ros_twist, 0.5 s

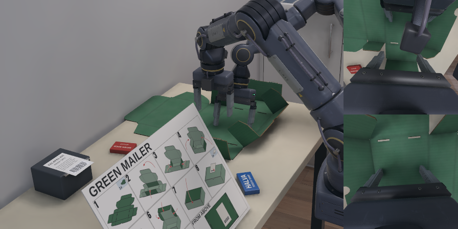R 515 -19 17, -4 35 -94, 99 11 0, 103. L 520 76 112, 0 0 -100, -99 -11 0, 91. Base. Camera -305 1340 832, 55 -71 -44, -81 -59 -6

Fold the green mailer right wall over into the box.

right_twist: {linear: {x: 0.001, y: 0.000, z: -0.001}, angular: {x: 0.00, y: 0.00, z: 0.00}}
right_gripper: {position: 0.104}
left_twist: {linear: {x: 0.157, y: 0.017, z: -0.012}, angular: {x: 0.00, y: 0.00, z: 0.00}}
left_gripper: {position: 0.110}
cmd_vel: {linear: {x: 0.000, y: 0.000}, angular: {z: 0.000}}
